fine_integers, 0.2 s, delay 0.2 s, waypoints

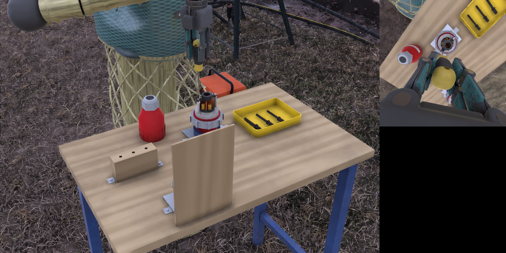R 611 -198 318, -1 3 -100, 93 38 1, 31. Base. Camera 1723 -943 913, -71 45 -54, 55 84 -2
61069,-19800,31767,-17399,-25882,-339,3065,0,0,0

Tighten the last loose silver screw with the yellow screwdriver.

61243,-19889,31439,-22805,-21328,-414,2154,27,2,-3
